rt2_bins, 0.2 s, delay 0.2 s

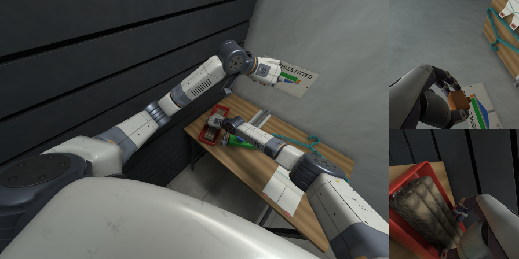R 633 100 53, 52 4 -85, 4 100 7, 56, tips 15 11 124, 24 82 125, 6 82 126, -10 42 56, -22 41 51. L 652 -61 405, 81 -19 -56, 20 98 -4, 33, tips 20 -25 126, 26 -73 126, 3 -72 124, -10 -40 66, -21 -39 60. Base. Camera 118 27 707, 54 22 -81, 37 -93 0

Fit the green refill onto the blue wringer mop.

0 127 115 143 128 128 113 71 128 130 128 128 124 128 128 123 128 128 128 129 128 128 128 128 128 128 128 128 128 207 128 128 128 128 128 128 128 128 128 128 128 128 128 128 128 128 128 128
